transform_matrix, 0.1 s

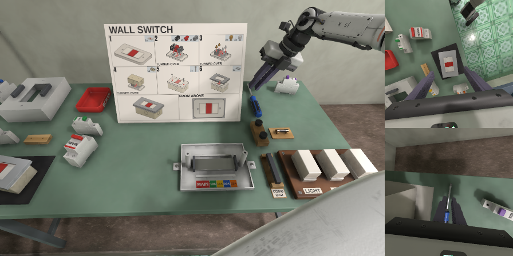R 582 -504 40, 30 24 -92, -39 -86 -35, 16. L 548 313 157, 0 0 -100, -82 57 0, 95. Base. Head -25 48. Camera 142 -33 456, 61 -28 -74, -42 -91 0
right matrix: 0.873 -0.386 0.299 0.582 -0.460 -0.855 0.239 -0.504 0.163 -0.345 -0.924 0.040; gripper: 0.016
left matrix: -0.571 -0.821 0.002 0.548 -0.821 0.571 -0.002 0.313 0.000 -0.003 -1.000 0.157; gripper: 0.095
base: 0.000 0.000 0.000
head: -0.433 0.839

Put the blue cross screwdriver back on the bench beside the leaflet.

right matrix: 0.874 -0.385 0.297 0.557 -0.459 -0.856 0.240 -0.504 0.162 -0.346 -0.924 0.074
left matrix: -0.571 -0.821 0.003 0.548 -0.821 0.571 -0.002 0.313 0.000 -0.003 -1.000 0.157
head: -0.432 0.839
